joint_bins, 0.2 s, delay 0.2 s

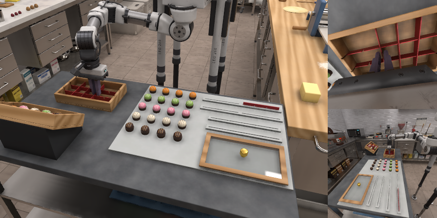R joints 82 99 -88 107 -80 90 20, 664 -224 32, -2 0 -100, 9 -100 0, 11. Torso joints 615. Base. Camera 1403 371 603, -75 -30 -59, -37 93 0

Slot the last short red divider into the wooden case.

128 130 130 127 130 130 128 30 128 128 128 128
